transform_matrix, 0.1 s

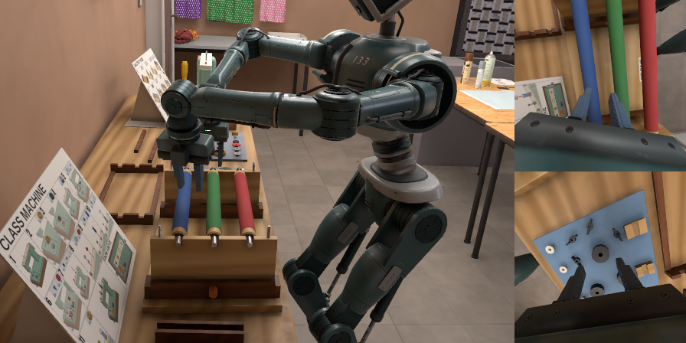R 446 -220 92, -1 0 -100, 95 -31 -1, 56. L 560 200 203, -13 -23 -97, -87 49 0, 32. Base. Camera 700 1243 651, -25 -90 -37, -97 25 5
right matrix: 0.315 0.949 -0.012 0.446 0.949 -0.315 -0.005 -0.220 -0.008 -0.010 -1.000 0.092; gripper: 0.056
left matrix: -0.471 -0.873 -0.126 0.560 -0.843 0.488 -0.227 0.200 0.259 0.000 -0.966 0.203; gripper: 0.032
base: 0.000 0.000 0.000

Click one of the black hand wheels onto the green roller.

right matrix: 0.306 0.952 -0.012 0.446 0.952 -0.306 -0.005 -0.220 -0.008 -0.010 -1.000 0.086
left matrix: -0.471 -0.873 -0.126 0.561 -0.843 0.488 -0.227 0.200 0.260 0.000 -0.966 0.203
